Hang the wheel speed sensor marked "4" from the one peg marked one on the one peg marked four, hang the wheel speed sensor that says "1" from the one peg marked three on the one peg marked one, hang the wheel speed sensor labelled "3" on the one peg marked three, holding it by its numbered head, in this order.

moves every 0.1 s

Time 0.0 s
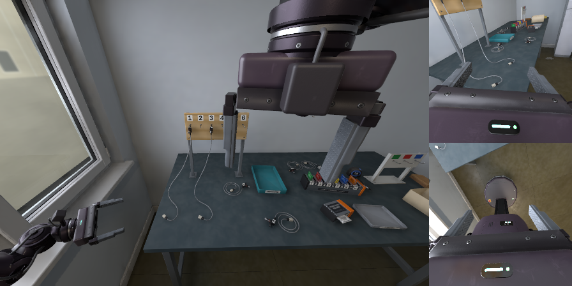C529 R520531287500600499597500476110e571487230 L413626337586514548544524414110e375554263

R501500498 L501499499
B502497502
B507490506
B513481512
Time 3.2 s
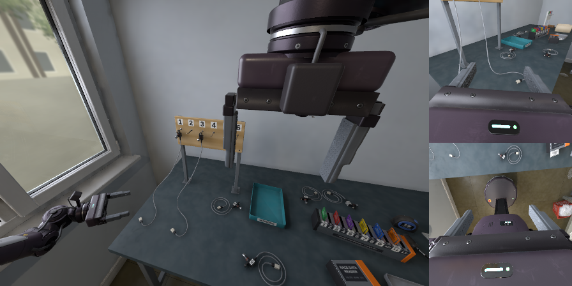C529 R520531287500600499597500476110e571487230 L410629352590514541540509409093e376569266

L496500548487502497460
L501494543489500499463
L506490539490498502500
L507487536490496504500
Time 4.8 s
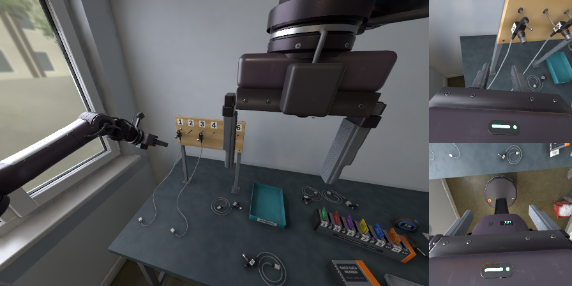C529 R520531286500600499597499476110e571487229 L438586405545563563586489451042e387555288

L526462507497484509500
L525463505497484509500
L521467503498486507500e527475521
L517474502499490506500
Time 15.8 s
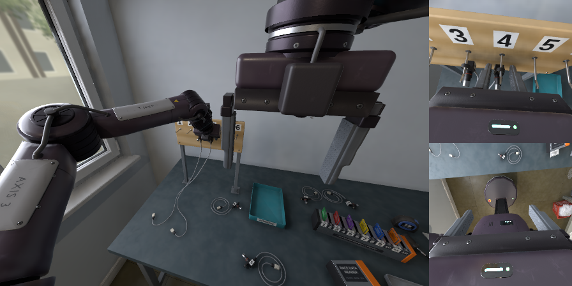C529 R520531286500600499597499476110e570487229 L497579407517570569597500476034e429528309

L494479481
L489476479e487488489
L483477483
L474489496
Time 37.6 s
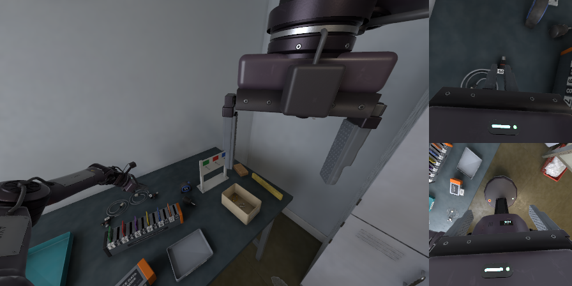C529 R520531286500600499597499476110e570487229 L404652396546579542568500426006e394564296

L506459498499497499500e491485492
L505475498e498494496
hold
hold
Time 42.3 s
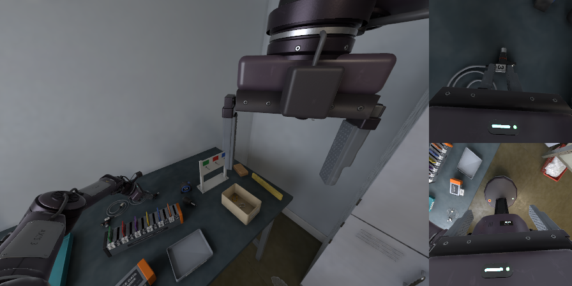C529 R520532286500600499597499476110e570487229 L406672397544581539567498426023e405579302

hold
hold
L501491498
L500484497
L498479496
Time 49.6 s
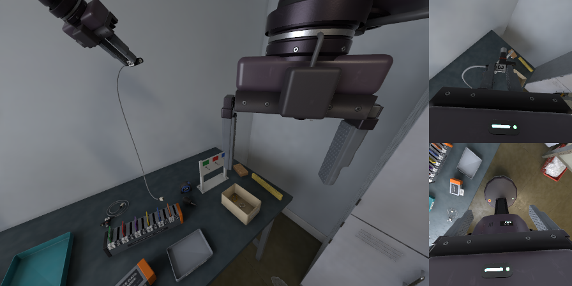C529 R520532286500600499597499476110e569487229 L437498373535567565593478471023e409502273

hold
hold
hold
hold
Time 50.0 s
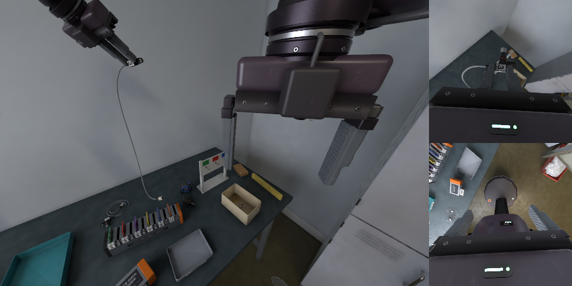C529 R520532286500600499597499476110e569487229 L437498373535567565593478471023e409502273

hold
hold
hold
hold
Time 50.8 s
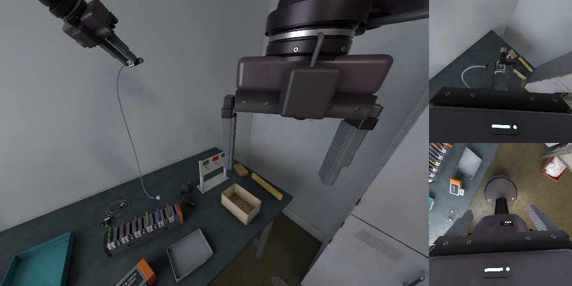C529 R520532286500600499597499476110e569487229 L437498373535567565593478471023e409502273

hold
hold
hold
hold
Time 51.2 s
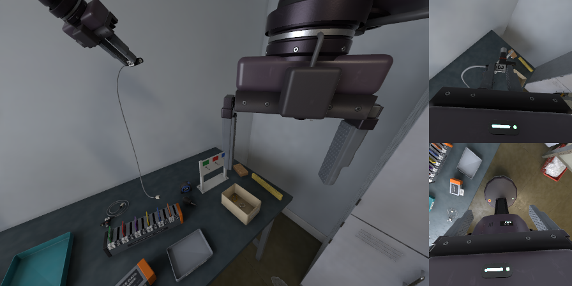C529 R520532286500600499597499476110e569487229 L437498373535567565593478471023e409502273

hold
hold
hold
hold
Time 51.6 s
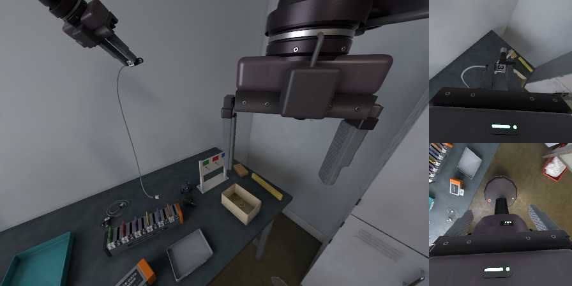C529 R520532286500600499597499476110e569487229 L437498373535567565593478471023e409502273

hold
hold
hold
hold
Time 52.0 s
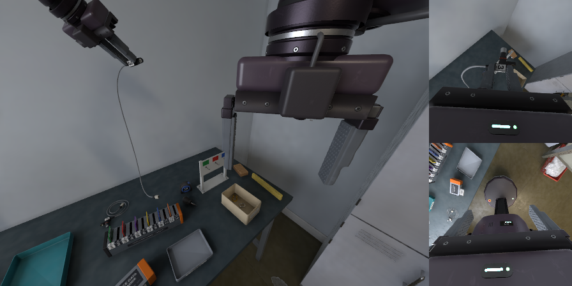C529 R520532286500600499597499476110e569487229 L437498373535567565593478471023e409502273

hold
hold
hold
hold
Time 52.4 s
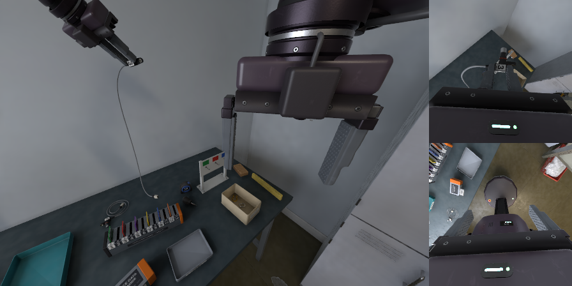C529 R520532286500600499597499476110e569487229 L437498373535567565593478471023e409502273

hold
hold
hold
hold
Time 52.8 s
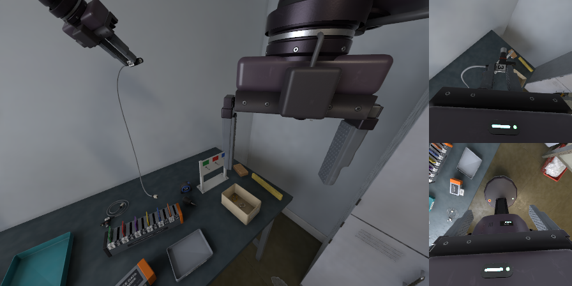C529 R520532286500600499597499476110e569487229 L437498373535567565593478471023e409502273

hold
hold
hold
hold
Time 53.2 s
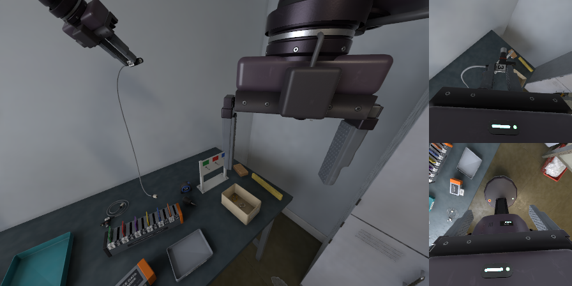C529 R520532286500600499597499476110e569487229 L437498373535567565593478471023e409502273

hold
hold
hold
hold
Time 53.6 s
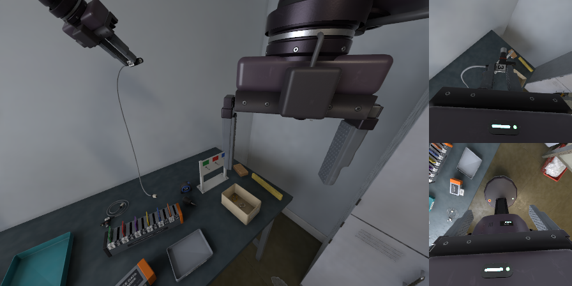C529 R520532286500600499597499476110e569487229 L437498373535567565593478471023e409502273

hold
hold
hold
hold
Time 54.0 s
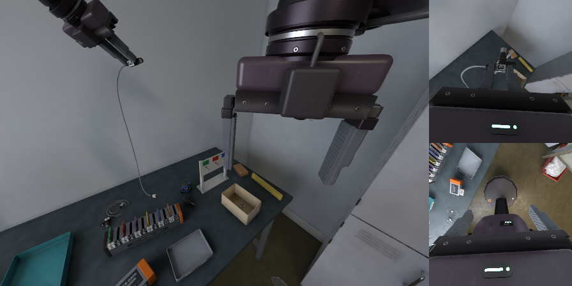C529 R520532286500600499597499476110e569487229 L437498373535567565593478471023e409502273

hold
hold
hold
hold
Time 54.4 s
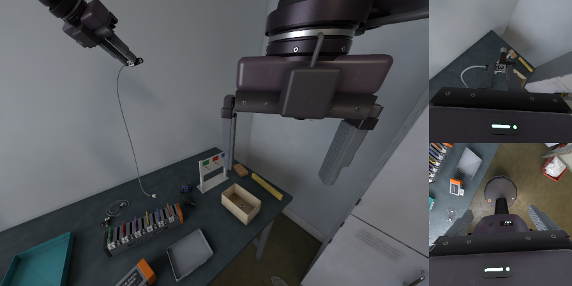C529 R520532286500600499597499476110e569487229 L437498373535567565593478471023e409502273

hold
hold
hold
hold
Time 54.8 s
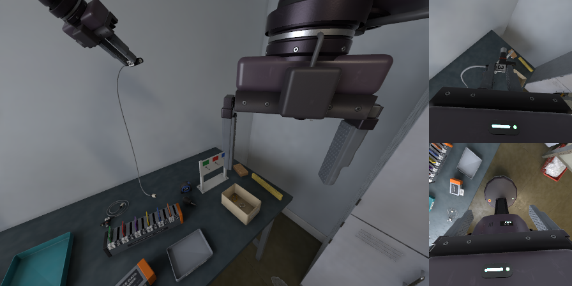C529 R520532286500600499597499476110e569487229 L437498373535567565593478471023e409502273

B497501501
B493504502
B487507502
B481510504
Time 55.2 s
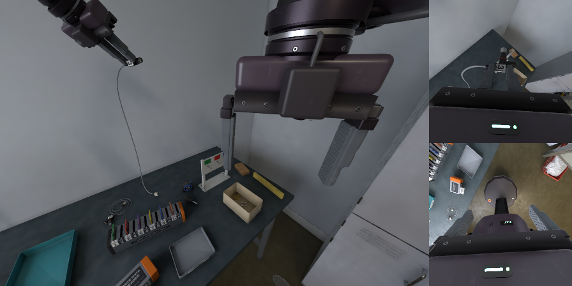C529 R520532286500600499597500476110e569486228 L437498373535567565593479471023e409502273

B475513505
B470516506
B465518507
B460520509
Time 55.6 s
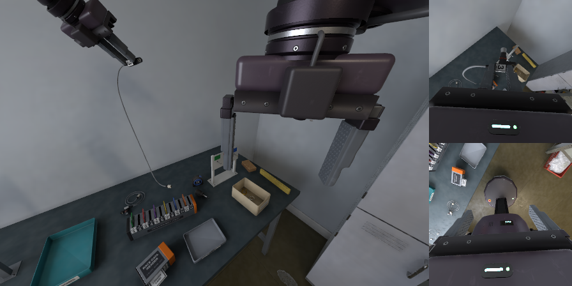C529 R520532286500600499597499476110e570487230 L436498373535567565593478471023e411502274

B456523509
B452525510
B448526511
B445528511
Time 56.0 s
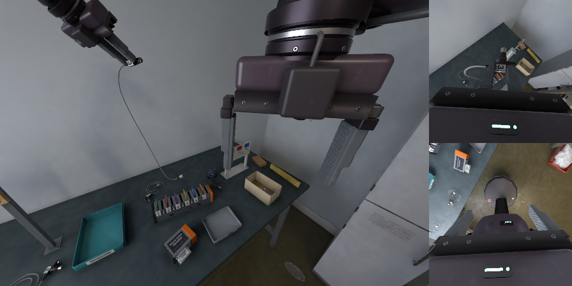C529 R520532286500600499597499476110e568486228 L437498373535567565593478471023e409502272

B443529512
B441530513
B439531513
B437532513
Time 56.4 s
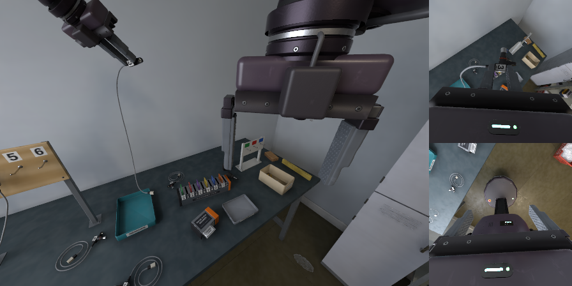C529 R520532286500600499597499476110e571487231 L437498373535567565593478471023e412502276

B437532513
B437532513
B438532513
B438532513
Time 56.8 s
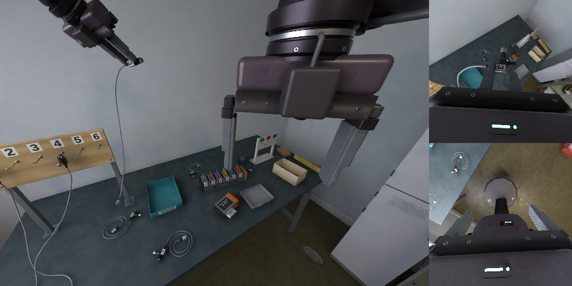C529 R520532286500600499597499476110e572487231 L437498373536567565593478471023e413502276

B440531512
B442529512
B445528512
B447527511
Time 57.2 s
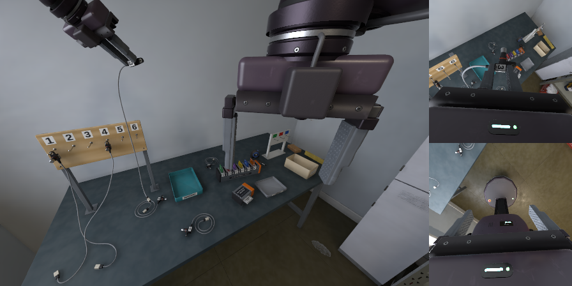C529 R520532287500600499597499476110e572487231 L437498373536567565593478471023e412502276

B451525510
B455523509
B459521509
B463519508
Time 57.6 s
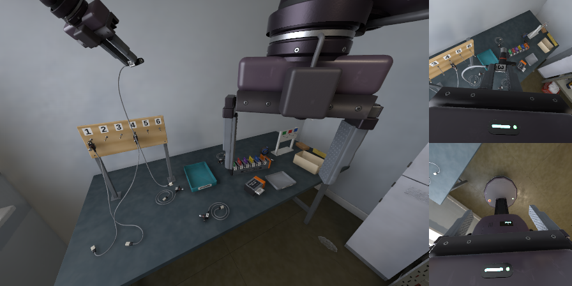C529 R520532287500600499597499476110e569487229 L437498373536567565593478471023e410502274

B469516506
B474514505
B479511505
B484508503
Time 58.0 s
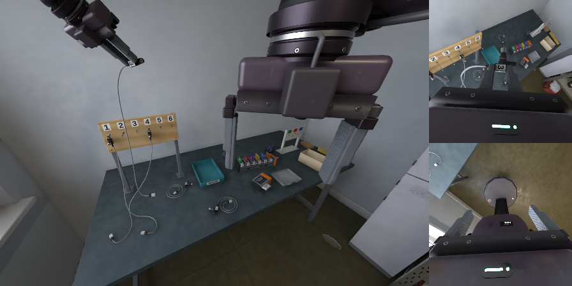C529 R521532287501600499597499476110e570487230 L437498374536567565593478471023e411502275

B490505502
hold
hold
hold
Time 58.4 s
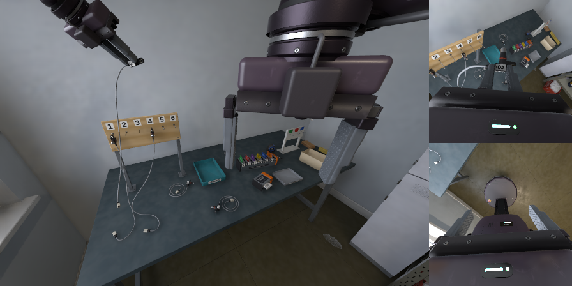C529 R521532287500600499597499476110e569487229 L437498374535567565593478471023e410502273

hold
hold
hold
hold
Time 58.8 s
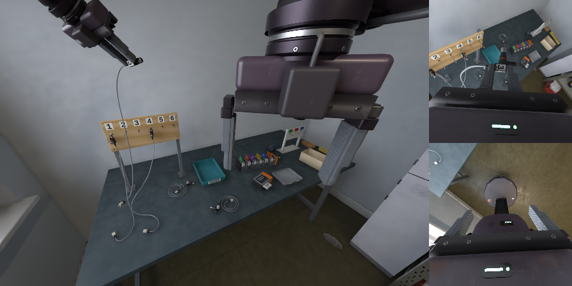C529 R520532286500600499597499476110e569487229 L437498373535567565593478471023e409502273

hold
L503500500
hold
hold
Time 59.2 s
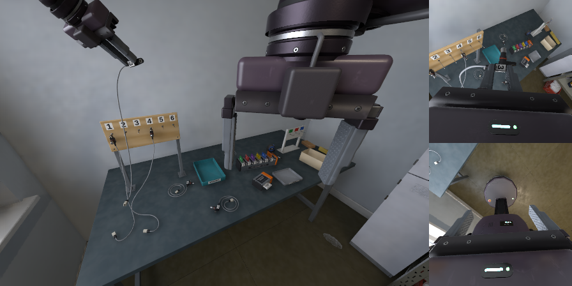C529 R520532287500600499597499476110e569487229 L437498373535567565593478471023e409502273

hold
hold
hold
hold
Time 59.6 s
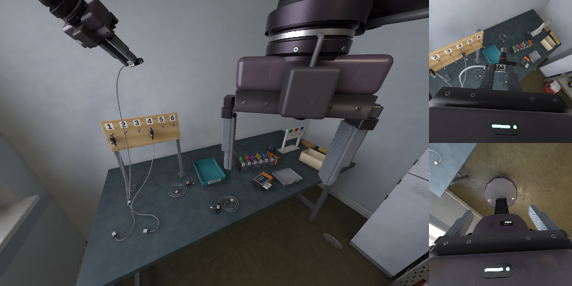C529 R520532286500600499597499476110e569487229 L437498373535567565593478471023e409502273

hold
hold
hold
hold
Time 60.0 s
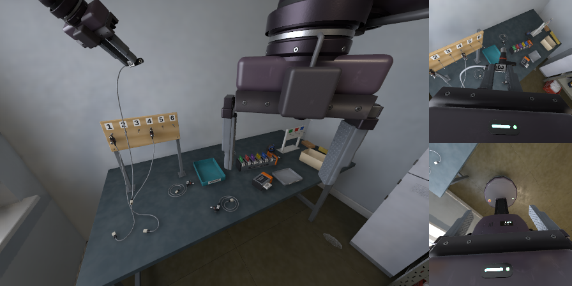C529 R520532287500600499597499476110e569487229 L437498373535567565593478471023e409502273

hold
hold
hold
hold
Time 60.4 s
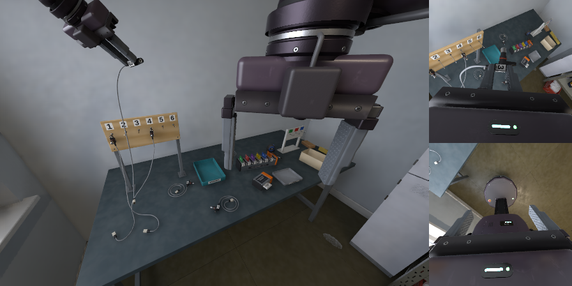C529 R520532286500600499597499476110e569487229 L437498373535567565593478471023e409502273

hold
hold
hold
hold
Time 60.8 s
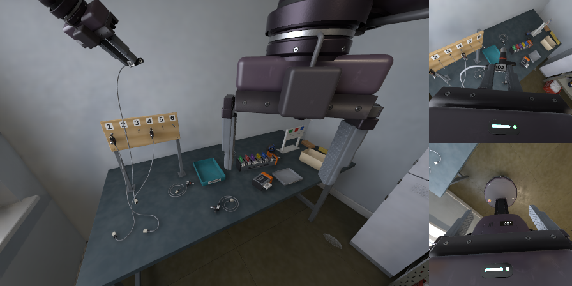C529 R520532286500600499597499476110e569487229 L437498373535567565593478471023e409502273

hold
hold
hold
hold
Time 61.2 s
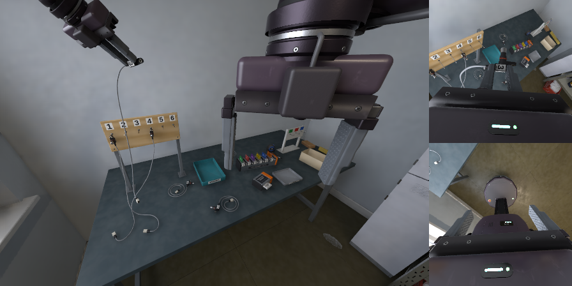C529 R520532286500600499597499476110e569487229 L437498373535567565593478471023e409502273

hold
hold
hold
hold
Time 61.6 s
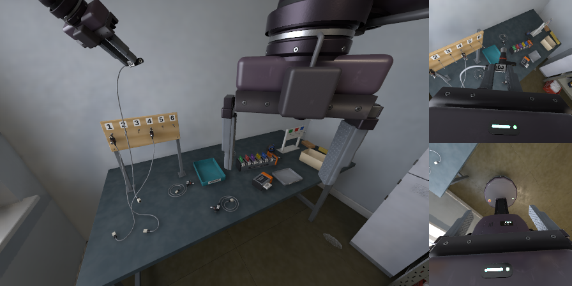C529 R520532286500600499597499476110e569487229 L437498373535567565593478471023e409502273

hold
hold
hold
hold
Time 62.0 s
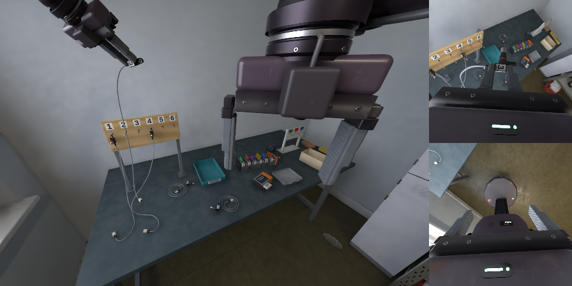C529 R520532286500600499597499476110e569487229 L437498373535567565593478471023e409502273

hold
hold
hold
hold
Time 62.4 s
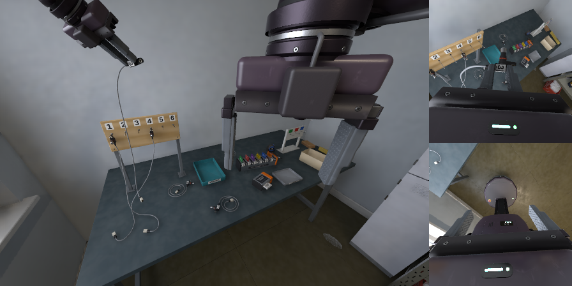C529 R520532286500600499597499476110e569487229 L437498373535567565593478471023e409502273

hold
hold
hold
hold
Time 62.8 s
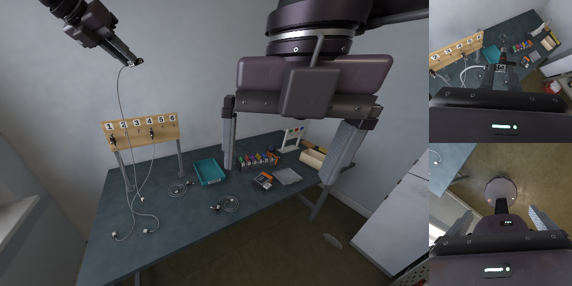C529 R520532286500600499597499476110e569487229 L437498373535567565593478471023e409502273

hold
hold
hold
hold
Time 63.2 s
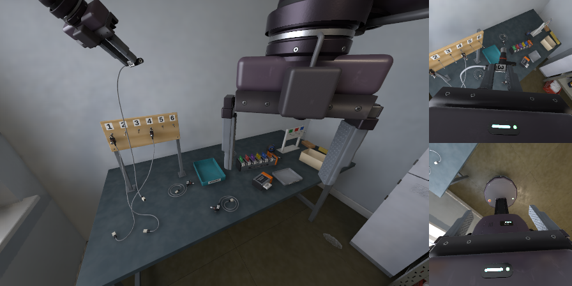C529 R520532286500600499597499476110e569487229 L437498373535567565593478471023e409502273

hold
hold
hold
hold
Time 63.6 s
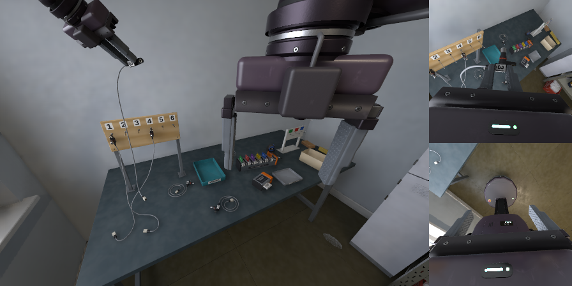C529 R520532286500600499597499476110e569487229 L437498373535567565593478471023e409502273

hold
hold
hold
hold
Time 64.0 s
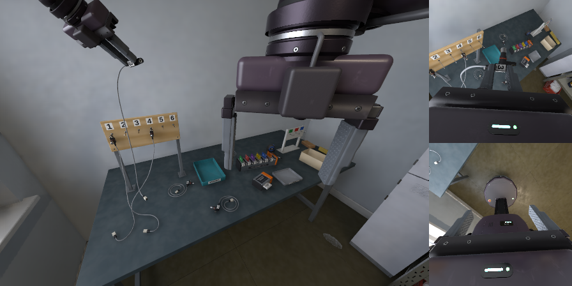C529 R520532286500600499597499476110e569487229 L437498373535567565593478471023e409502273

hold
hold
hold
hold
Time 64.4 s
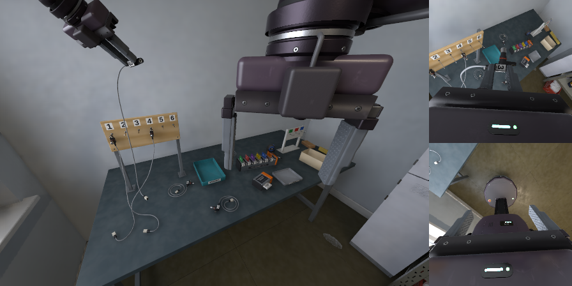C529 R520532286500600499597499476110e569487229 L437498373535567565593478471023e409502273

L497509501498497499500
L493521504496494497500
L488532508494491496500
L483540511491489495500
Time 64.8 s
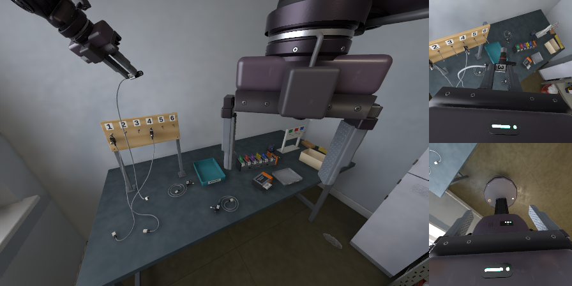C529 R520532287500600499597499476110e569487229 L432510377532570563595472483023e405506275

R501500499 L482545512490488494500
L483546512491487494500
L484545511491486494500
L484545511490487494500
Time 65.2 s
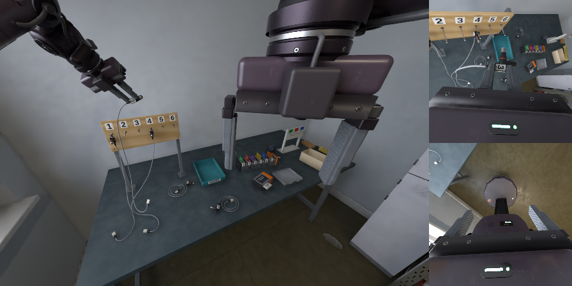C529 R520532287500600499597499476110e569487228 L425531383527577558592462508023e399514278

L483545511490487495500
L483545511491487495500e497512510
L483545511491487494500
L482545510491487494500
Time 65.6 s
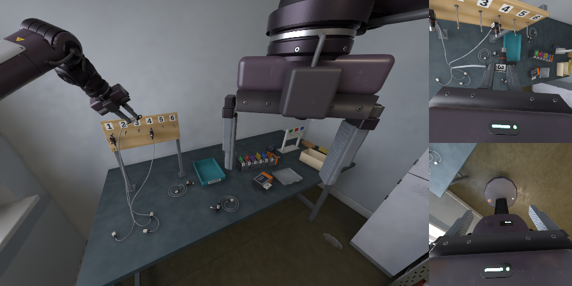C529 R520532286500600499597499476110e569487228 L416551388523583551584457532023e397520283

L481545510491487495500
L481543509492488495500
L483536508493490496500
L485527508495493497500
